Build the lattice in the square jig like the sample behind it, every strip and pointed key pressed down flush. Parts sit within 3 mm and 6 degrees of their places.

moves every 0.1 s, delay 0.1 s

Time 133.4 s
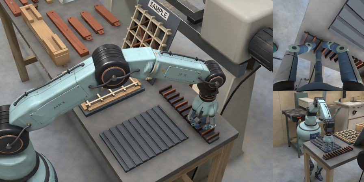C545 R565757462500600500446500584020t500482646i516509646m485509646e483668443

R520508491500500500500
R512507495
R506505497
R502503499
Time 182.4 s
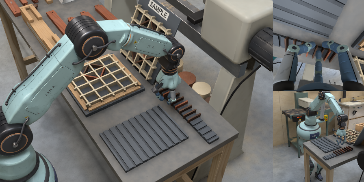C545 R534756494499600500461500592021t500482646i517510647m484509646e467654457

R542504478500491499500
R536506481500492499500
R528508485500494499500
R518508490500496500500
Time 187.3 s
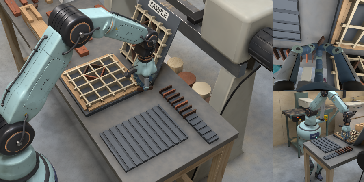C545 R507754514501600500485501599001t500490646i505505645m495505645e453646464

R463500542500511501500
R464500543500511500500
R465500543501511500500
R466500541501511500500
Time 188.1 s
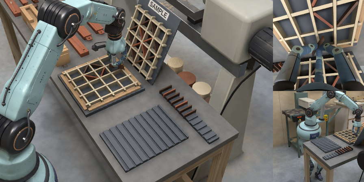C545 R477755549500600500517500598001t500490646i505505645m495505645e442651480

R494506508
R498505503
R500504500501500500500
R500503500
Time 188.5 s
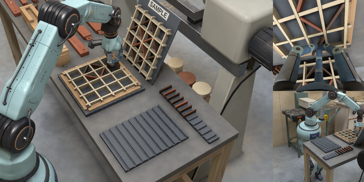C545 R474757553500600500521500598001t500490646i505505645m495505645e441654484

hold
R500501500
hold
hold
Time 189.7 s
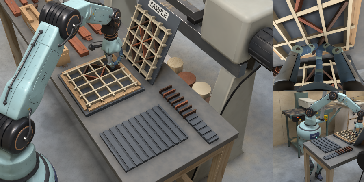C545 R474760553501600498522502598001t500490646i505505645m495505645e442656485

R500506500
R500506500
R500505500
R500505500
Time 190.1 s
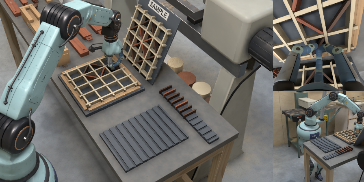C545 R474763553501600498522502598001t500490646i505505645m495505645e442657486

R500504500
R500502500
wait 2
Rt500514492i485490489m515490489
Rt500501500i499500500m501500500
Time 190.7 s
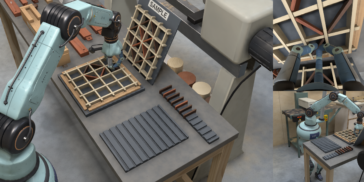C545 R474764553501600498522502598001t500489646i505505645m495505645e442658486

Rt500498500i502501500m498501500
Rt500496500i503502500m497502500
Rt500494499i507504500m494503500
Rt500494499i510504501m492503501
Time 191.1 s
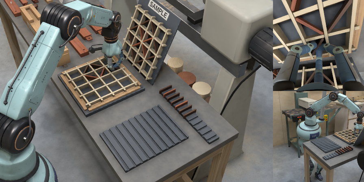C545 R474763553501600498522502598005t500486647i506506645m493506645e442658486

Rt500497500i512505503m490504503
Ri513505504m488504504
Ri513505504m487505504
R500502501t500501500i513506504m487505504
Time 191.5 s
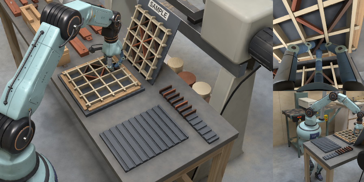C545 R474763553501600498522501598012t500481647i510507644m490507644e442657486

R500501501i514506505m487505505
R500499501i513507505m487506505
R500495500i513507505m488506505
R502491499i511507505m489506504
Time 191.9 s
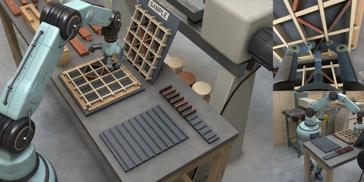C545 R474762553501600498522502598018t500482647i515507645m485507646e442657486

R506488493500498500500
R510488485500496500500i505504502m495504502
R516491476500494500500i494498498m504499499
R523494467500492500500i491496497m508497497
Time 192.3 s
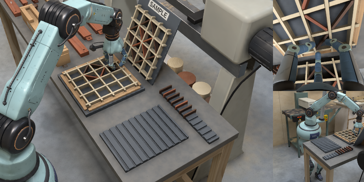C545 R476758550501600498519502598034t500482647i526514650m475513649e442653482

R528497462500490500500i492496497m508496497
R530499460500489500500
R532500459500489500500i498499499
R533500459500489500500
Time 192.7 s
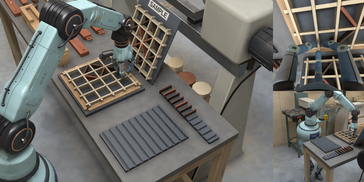C545 R488756534501600499504501600022t500482647i517510647m483510647e446648473

R534500461499489500500
R535499462499489500500
R537500463500489500500
R538500464500489500500
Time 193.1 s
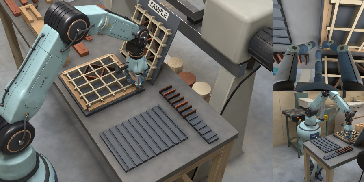C545 R503756517501600499487501599021t500482647i517510646m483509647e452645465

R539500466499489500500
R540500469500489500500
R543500470500489500500
R544501472499489500500
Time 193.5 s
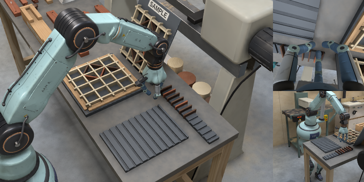C545 R521756502500600500471500596021t500482647i517510646m483509647e460648459

R545501477500489500500
R545502481500489500500
R543505484500490500500
R537507489500492499500
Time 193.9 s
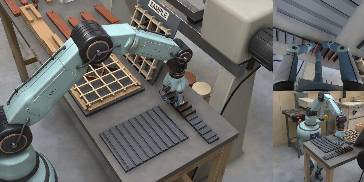C545 R543756490499600500453500588021t500482647i517510646m483509647e473660455

R528508494500494499500
R518508497500496499500
R510507499
R504504500
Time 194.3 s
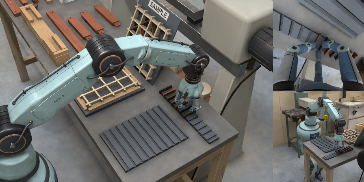C545 R553760488500600500446500584021t500482647i517510646m483509647e478668455

R501503500500500500500
hold
hold
hold
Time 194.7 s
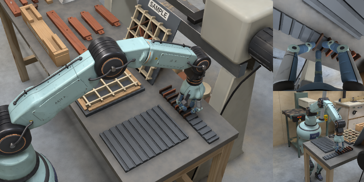C545 R554761488500600500446500584021t500482647i517510646m483509647e479670455

R500503500
R500507500
R500509500
R500509500
R500508500
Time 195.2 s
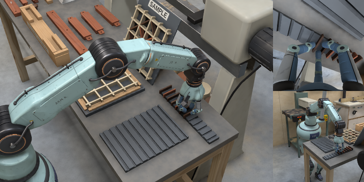C545 R554763487500600500446500584021t500482647i517510646m483509647e480671455

R500505500
R500503500
hold
hold
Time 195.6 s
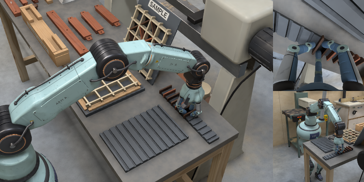C545 R554766487500600500446500584021t500482647i517510646m483509647e480672455

hold
Rt500505500i496498500m504498500
hold
Rt500505500i496498500m504498500
Rt500505500i496498500m504498500
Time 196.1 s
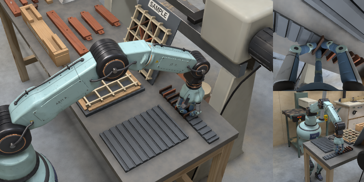C545 R554766487500600500446500584014t500486647i514508646m486508647e480672455

Rt500505500i496497500m504497500
Rt500500499i496497500m500499500
Rt500499499i496497499
Ri495496499
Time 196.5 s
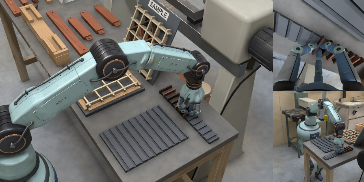C545 R554766487500600500446500584009t500487647i510507647m489507647e480672455

Rt500508497i494496496m508495496
Rt500519491i483489488m521488487
Rt500527483i475484477m529483476
Rt500528482i474482476m526482477
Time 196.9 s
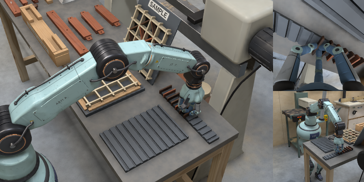C545 R554766487500600500446500584002t500489646i505505645m494505645e480672455

R500497501i473482475m527482476
R500493501t500526483
R499487500
R499482500
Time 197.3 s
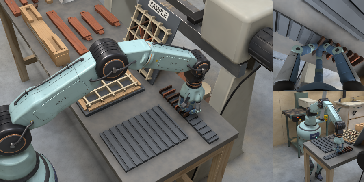C545 R554764488500600500446500584001t500490646i505505644m495505644e480671455

R496480502500499500500
R489481504500497500500
R479485508500496500500
R468491512500494500500
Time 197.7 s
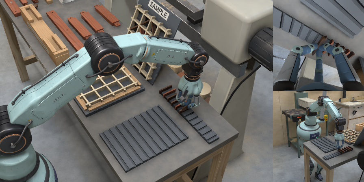C545 R551756489500600500444500583001t500490646i505505644m495505644e477666455

R459497515500492500500
R452499518500491501500
R449499519500490501500
R448500519500490500500
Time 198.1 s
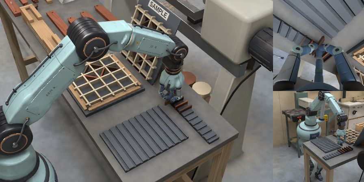C545 R532754496500600500434500575001t500490646i505505644m495505644e467653457

R448500519500490500500
R448500519500490501500
R448500520500490501500
R448500519500490501500
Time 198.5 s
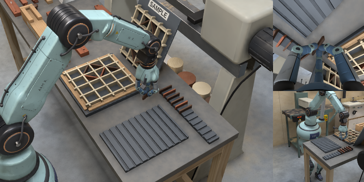C545 R509754504501600500423500564001t500490646i505505644m495505644e454643458

R447499519500490501500
R448499519500490501500
R448500520500489501500
R449501520500490501500
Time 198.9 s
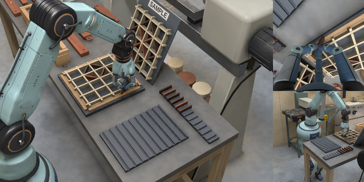C545 R483754514500600500413500549001t500490646i505505644m495505644e441636460

R448500519500490501500
R448500519500490501500
R449500519500490501500
R449500519500490500500
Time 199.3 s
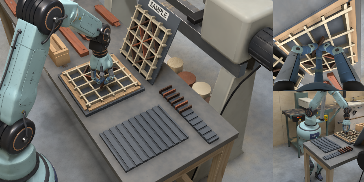C545 R462754521500600500407500537001t500490646i505505644m495505644e435634462

R453501518501491500500
R459501516501492501500
R467503512500494501500
R477505508500496501500
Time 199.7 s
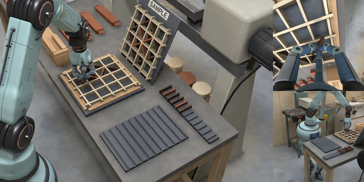C545 R442755528500600500403500525001t500490646i505505644m495505644e428633465

R487506505500497501500
R495506502
R499505500
R500503500
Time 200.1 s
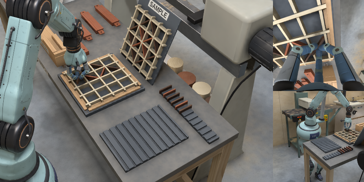C545 R437757530500600500402500521001t500490646i505505644m495505644e426635468

R500502500
hold
hold
hold
R500500500501500499500
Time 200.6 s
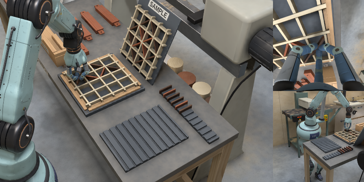C545 R437758530500600500402500521001t500490646i505505644m495505644e426635469

R500502500502500498500
R500503500502500497500
R500504500
R500505500
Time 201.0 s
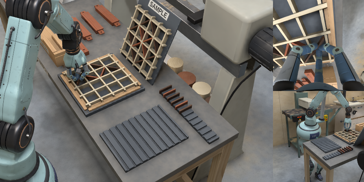C545 R437759530503600502402502521001t500490646i505505644m495505644e426635468

R500505500
R500505500
R500505500
R500505500
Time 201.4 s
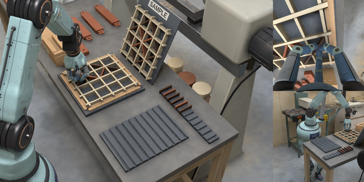C545 R437761530503600502402502521001t500490646i505505644m495505644e426635469

R500505500
R500505500
R500505500
R500503500
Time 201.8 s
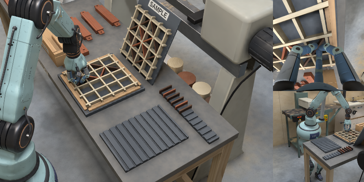C545 R437763530503600502402502521001t500490646i505505644m495505644e426636471

hold
hold
Rt500514492i485490489m515490489
Rt500501500i499500500m501500500
Rt500498500i502501500m498501500
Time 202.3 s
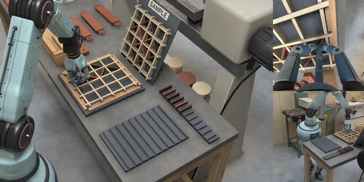C545 R437764530503600502402502521001t500489646i505505645m494505644e426637471

Rt500496500i504502500m497502500
Rt500495499i507503500m494503500
Rt500494500i510504502m492503502
Rt500497500i512505503m490504503
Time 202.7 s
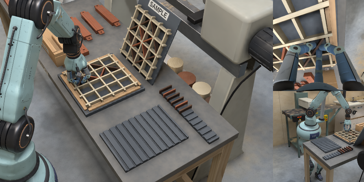C545 R438763530503600503402502521007t500483646i507506643m493506643e426637471

Ri513505504m488504504
Ri514505505m487505504
R499502500i514505505m487505505
R499500500i515506505m487506505
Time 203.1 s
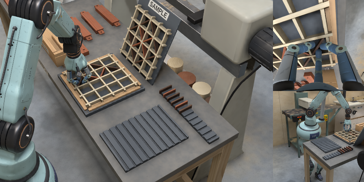C545 R438763530503600503402502521014t500481647i511507644m488507644e426636471

R499498500i515506505m487506505
R500495500i514507505m487506504
R502491499499501500500m489506504
R508488497499502500500i509506504
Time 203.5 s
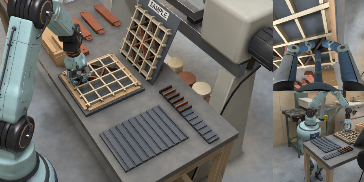C545 R438761530503600502402502522025t500481647i520509647m481509647e426636470

R517488494500503500500i504503502m498502501
R528490491500505500500i494498499m507498498
R538495488500508500500i490496497m509497497
R545498485500509500500i491496497m507497498
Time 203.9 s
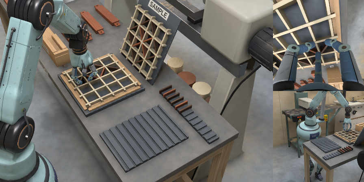C545 R447756527503600502404502528030t500481647i523513649m479512648e428634466

R548499484500510500500
R549499484499510500500
R550500483499510500500
R550501484500510500500
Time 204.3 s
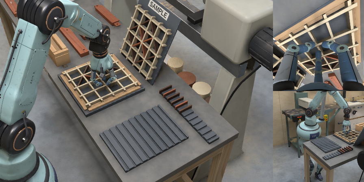C545 R469756520502600501409501542022t500481647i517510647m484510647e435635463

R549500484500510500500
R549500484500510500500
R549500484499509500500
R549500484499509499500
